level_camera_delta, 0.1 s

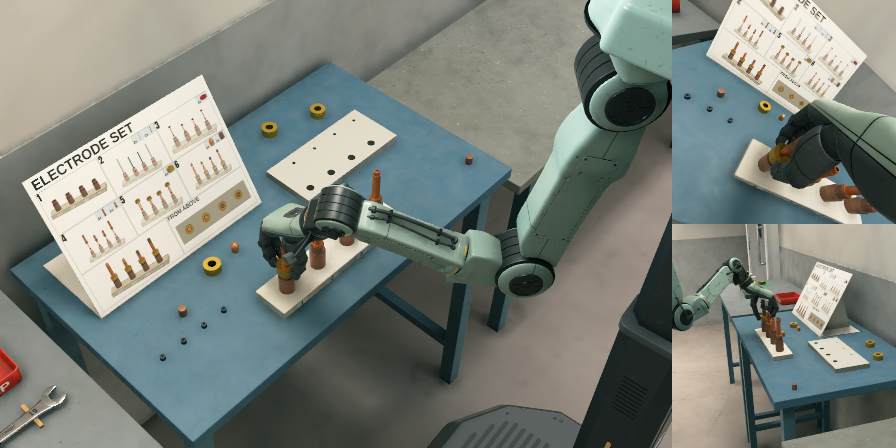R -91 1312 1098, 0 100 0, -66 0 75, 28, tips 19 31 149, 31 79 150, 8 78 149, -14 51 67. Base. Camera 1402, 0 74 68, 100 0 0

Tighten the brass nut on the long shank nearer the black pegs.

R499500500501530500501t499500499i500501500m500501500r500500501 B500500500
